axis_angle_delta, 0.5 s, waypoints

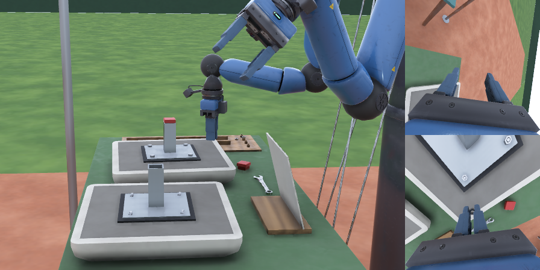R 377 -321 147, -1 -1 -100, -56 -83 1, 12. L 551 388 475, 72 26 -64, 69 -17 71, 60. Base. Camera 872 1318 587, -26 -93 -25, -96 27 1

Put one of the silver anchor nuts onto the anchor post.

right position: 10.1 16.9 1.3; rotation: 0.02 -0.01 1.00 28.5; gripper: 0.0
left position: 0.0 0.0 0.0
base: 0.0 0.0 0.0
